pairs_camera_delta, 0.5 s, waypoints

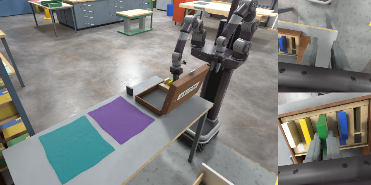R 313 -112 1527, 9 75 65, 69 43 -59, 15. L 589 -179 1394, -1 82 57, 69 42 -60, 32. Base. Camera 893, 1 -82 -57

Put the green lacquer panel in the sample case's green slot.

R: position x=-1 y=+10 z=+5 rotation rx=-0.1 ry=-0.6 rz=+0.2 grip=-15 | L: position x=+0 y=+0 z=+0 | base forward=+0 left=+0 turn_left=+0.0
